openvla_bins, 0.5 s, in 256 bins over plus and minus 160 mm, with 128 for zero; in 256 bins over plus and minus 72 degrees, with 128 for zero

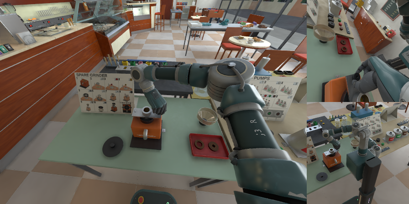R 29 50 552, 1 70 72, 69 51 -51, 9, tips 16 30 124, 16 64 125, 6 45 63, -10 43 56, -22 41 51. Base. Head 6 46. Camera 637, 0 -69 -72

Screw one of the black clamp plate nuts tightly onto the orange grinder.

127 130 130 128 139 140 0 128 128 128 128 128 128 128 128 128 128 128 128 128 128 128 128 128 128 128 128
